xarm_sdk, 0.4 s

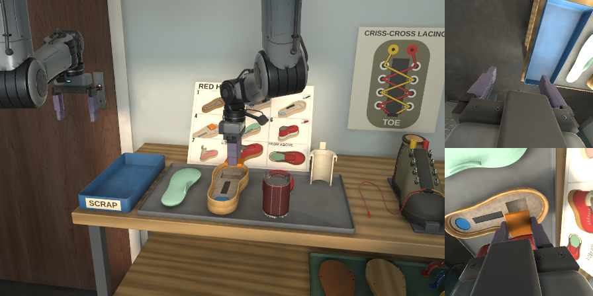R 450 -126 90, 0 0 -100, 100 -7 0, 48. L 366 328 225, 0 0 -100, 0 -100 0, 94. Base. Camera -682 -280 548, 92 16 -35, 17 -99 0
right.set_servo_cartesian([449.6, -126.0, 89.8, -180.0, 0.2, 86.1])
right.set_gripper_position(438)
left.set_servo_cartesian([365.7, 328.4, 225.5, -179.9, 0.0, 0.0])
left.set_gripper_position(850)
base.move(0.0, 0.0, 0.0)

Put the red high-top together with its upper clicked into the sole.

right.set_servo_cartesian([451.4, -114.3, 71.7, -180.0, -0.1, 90.0])
right.set_gripper_position(411)
left.set_servo_cartesian([365.7, 328.2, 225.5, -180.0, 0.0, 0.0])
